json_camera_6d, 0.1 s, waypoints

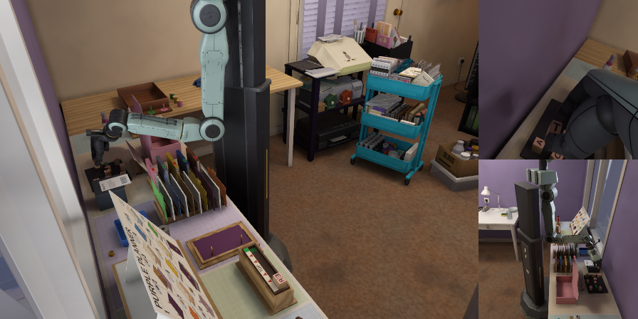R -589 1 1473, -29 88 38, -54 -48 69, 8, tips 20 37 148, 21 74 150, 8 54 76, -13 52 67. Base. Camera 888, -4 -85 -52
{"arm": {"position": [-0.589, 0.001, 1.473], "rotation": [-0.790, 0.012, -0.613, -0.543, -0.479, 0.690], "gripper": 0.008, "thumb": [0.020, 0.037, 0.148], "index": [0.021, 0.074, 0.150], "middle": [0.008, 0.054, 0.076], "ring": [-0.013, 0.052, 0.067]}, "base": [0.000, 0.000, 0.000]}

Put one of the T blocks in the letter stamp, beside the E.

{"arm": {"position": [-0.567, 0.011, 1.446], "rotation": [-0.784, 0.057, -0.618, -0.569, -0.463, 0.680], "gripper": 0.000, "thumb": [0.022, 0.051, 0.144], "index": [0.023, 0.060, 0.146], "middle": [0.008, 0.054, 0.076], "ring": [-0.013, 0.052, 0.067]}, "base": [0.000, 0.000, 0.001]}
